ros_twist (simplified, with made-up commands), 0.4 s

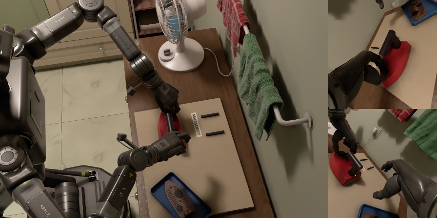R 512 -170 158, 34 18 -92, 82 43 38, 80, tips 15 -1 125, 24 94 125, 6 94 125, -10 40 66, -22 39 59. L 520 48 76, 0 0 -100, -73 68 0, 21, tips 15 -30 124, 24 -65 125, 6 -65 125, -10 -42 59, -22 -41 53. Camera 422 -836 1343, 6 58 -82, 98 -19 -6

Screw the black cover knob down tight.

right_twist: {linear: {x: 0.000, y: 0.000, z: 0.000}, angular: {x: 0.00, y: 0.00, z: 0.00}}
right_gripper: {position: 0.080}
right_thumb: {thumb_x: 0.000, thumb_y: 0.000, thumb_z: 0.000}
right_index: {index_x: 0.000, index_y: 0.000, index_z: 0.000}
right_middle: {middle_x: 0.000, middle_y: 0.000, middle_z: 0.000}
right_ring: {ring_x: 0.000, ring_y: 0.000, ring_z: 0.000}
right_little: {little_x: 0.000, little_y: 0.000, little_z: 0.000}
left_twist: {linear: {x: -0.001, y: -0.001, z: 0.006}, angular: {x: 0.00, y: 0.01, z: 0.45}}
left_gripper: {position: 0.023}
left_thumb: {thumb_x: 0.000, thumb_y: 0.009, thumb_z: 0.001}
left_index: {index_x: 0.001, index_y: -0.010, index_z: 0.002}
left_middle: {middle_x: 0.000, middle_y: -0.006, middle_z: 0.000}
left_ring: {ring_x: 0.000, ring_y: 0.000, ring_z: -0.003}
left_little: {little_x: -0.001, little_y: 0.000, little_z: -0.003}
